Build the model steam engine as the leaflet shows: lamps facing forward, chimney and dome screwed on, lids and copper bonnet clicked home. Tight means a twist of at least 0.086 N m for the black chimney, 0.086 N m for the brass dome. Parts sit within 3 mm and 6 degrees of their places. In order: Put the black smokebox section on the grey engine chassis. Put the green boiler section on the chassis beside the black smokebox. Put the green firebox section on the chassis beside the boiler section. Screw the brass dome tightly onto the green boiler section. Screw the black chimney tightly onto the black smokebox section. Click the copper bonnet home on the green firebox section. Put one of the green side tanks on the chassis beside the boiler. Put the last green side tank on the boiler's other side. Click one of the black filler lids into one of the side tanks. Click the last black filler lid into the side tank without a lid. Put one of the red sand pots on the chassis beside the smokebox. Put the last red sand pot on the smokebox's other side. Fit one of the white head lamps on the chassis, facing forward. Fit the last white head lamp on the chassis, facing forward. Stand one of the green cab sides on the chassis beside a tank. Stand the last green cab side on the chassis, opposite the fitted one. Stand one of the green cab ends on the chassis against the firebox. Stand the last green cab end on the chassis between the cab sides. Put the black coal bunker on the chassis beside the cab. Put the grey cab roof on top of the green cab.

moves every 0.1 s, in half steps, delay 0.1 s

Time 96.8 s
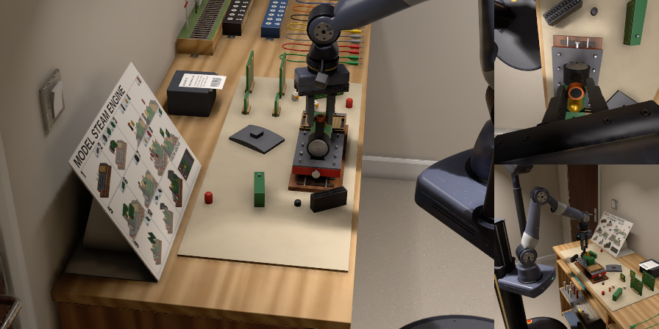C532 R538724653501600501408501460032e608620645

R502498502498392500500
R502498502500398502500
R502498502500438502500
R502498500500476500500
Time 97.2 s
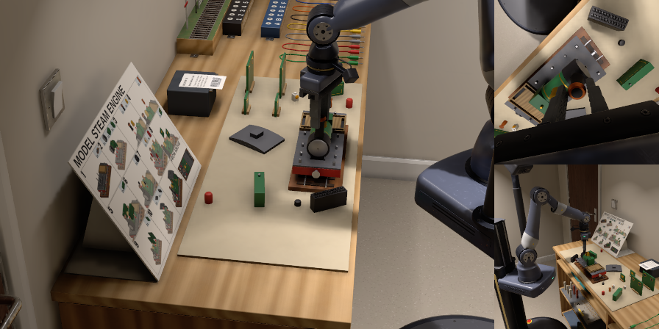C532 R538724653501600500455501411032e608620645

hold
R502500502500500500468
hold
hold
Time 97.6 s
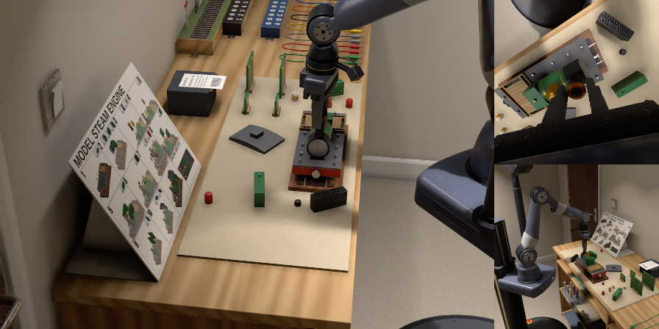C532 R538724653501600501465501406031e608620645

hold
hold
hold
R502498502500546500500
R502498502500592500500
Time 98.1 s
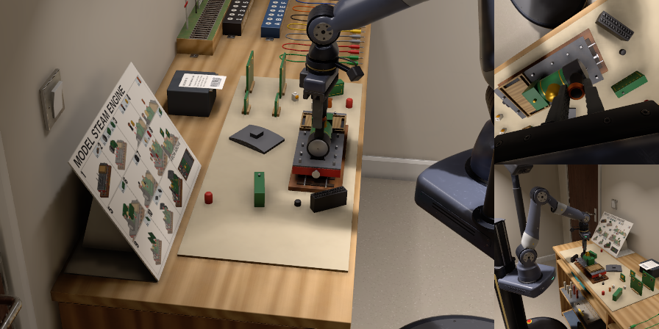C532 R538724652501600500460501408024e608620645

R502500502500608500500
R502500502500610500500
R502500502500610500500
R502500502500610500500
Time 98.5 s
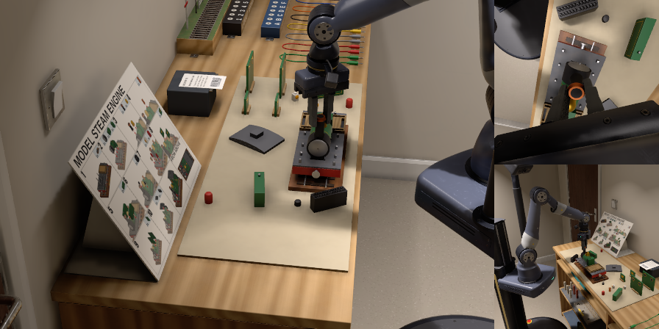C532 R538724653500600500406500466024e609620645

R502500502500608500500
R502500500500610500500
R500500500500610498500
R500500500500608498500
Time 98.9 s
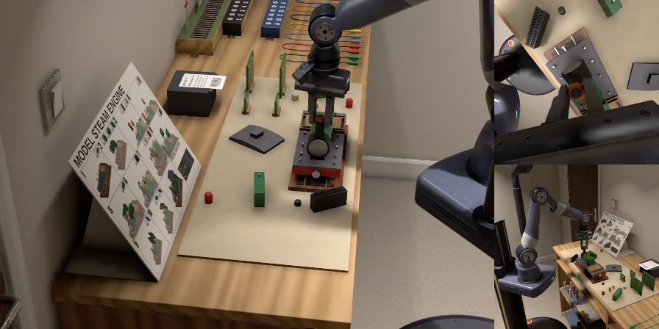C532 R539724653500600500417500556024e609620645

R500500502500608500500
R500500502500608500500
R500500502500610500500
R498500502500610500500
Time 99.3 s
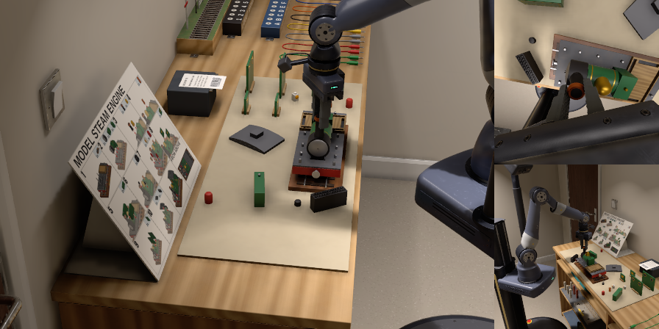C532 R539724652500600501475499597024e609620644

R498500502500608500500
R498500502500610500500
R499500504500610500500
R499500504500610500500
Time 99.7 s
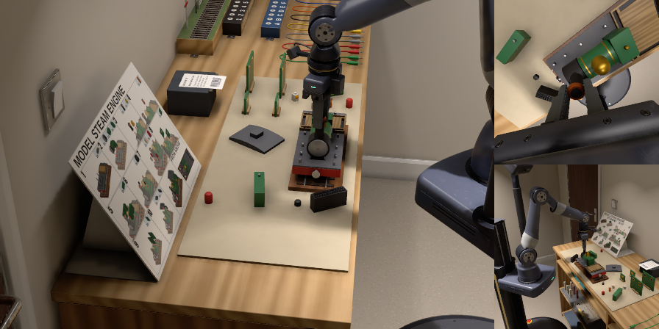C532 R539724652500600501563499578024e609620644

R499500504500608500500
R501500504500610500500
R501500504500610500500
R501500504500610500500
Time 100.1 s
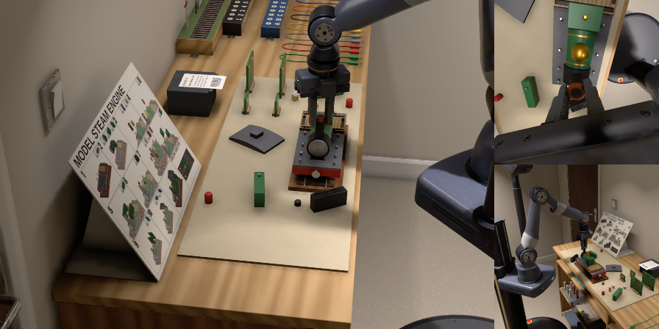C532 R538724652500600501600500508024e609620644

R501500506500612500500
R501500506500610500500
R503500506500610498500
R503500504500612498500
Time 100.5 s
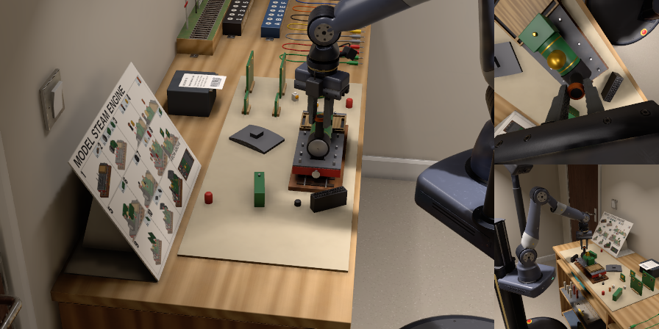C532 R538724652500600501580500440024e608620644

R503500504500610498500
R503500504500602498510
R503500504500566498508
hold
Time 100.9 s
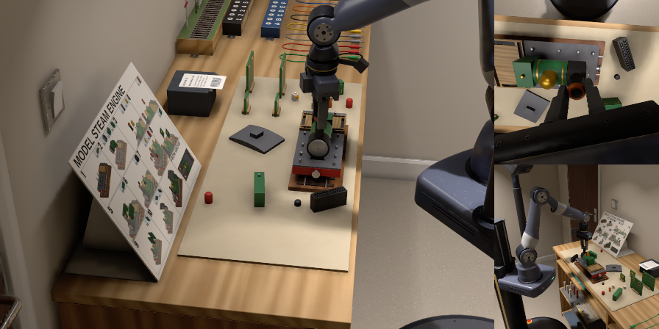C532 R538725653501600501515501401031e608620645

R502500500500504500500
hold
hold
R504498501
hold
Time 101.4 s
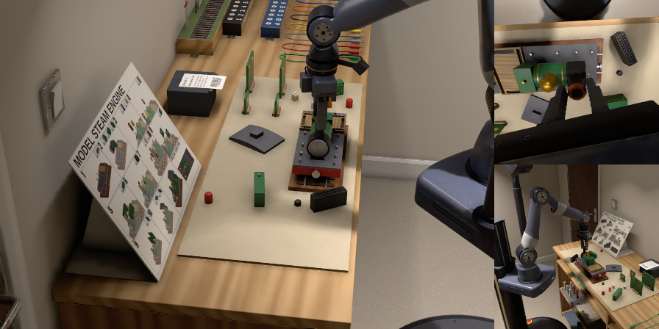C532 R538725653501600501511501401032e608620645

R502498502
R502498502500496500500
R502498500500476500500
R502500500500454500500
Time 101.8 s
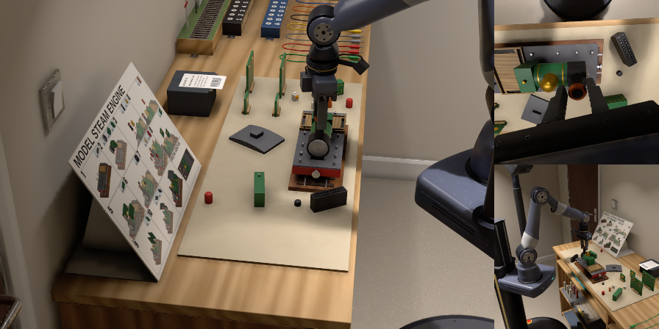C532 R538725653501600501512500401032e608620645

R502500502500446500500
R502498502500442500500
R502498502500422500500
R502498500498402500500
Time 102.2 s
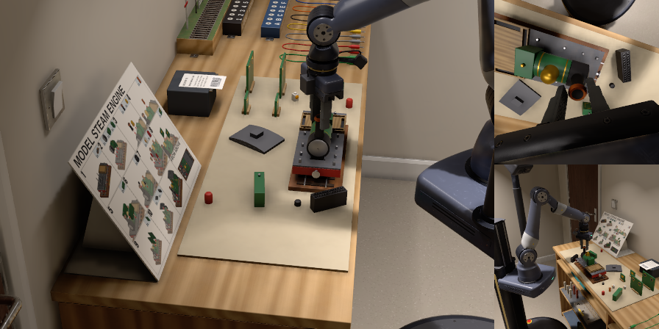C532 R538725653501600501548500412032e608620645

R502500500498394500500
R502500502500390500500
R502500502500388500500
R502498500498390500500
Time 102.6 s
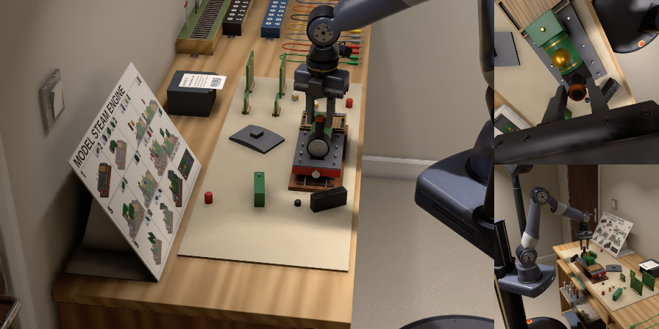C532 R538725653501600501596499471032e608620645

R502498500498392500500
R502498502500390500500
R502498502500390502500
R502498502498390500500
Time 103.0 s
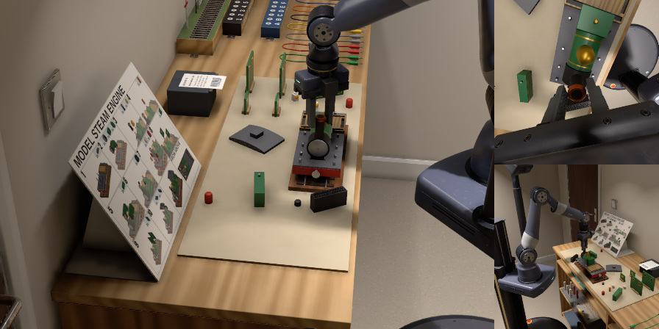C532 R538725653501600501586499551032e608620645

R502500502500390500500
R502500500500390500500
R502498500500392500500
R502498502500390500500
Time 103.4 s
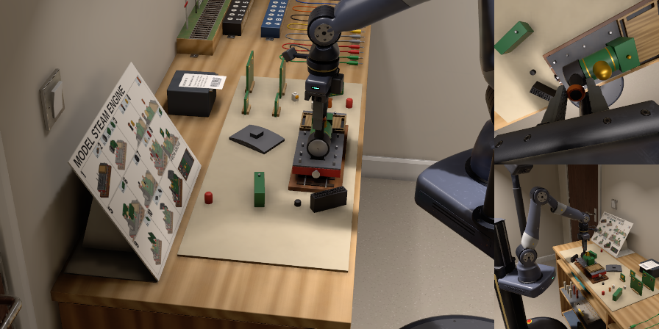C532 R538725653500600501510499599032e608620644

R502498502498390500500
R502498500498388500500
R502500500500392500500
R502500502500390502500
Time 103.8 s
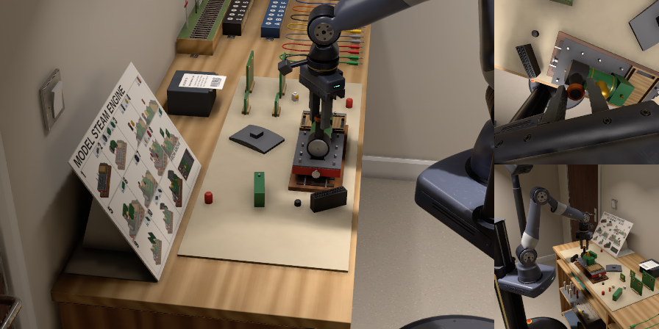C532 R538725652500600500434500575032e608620645

R502498502500390502500
R502498502500390500500
R502500500500392500500
R502500500500392500500
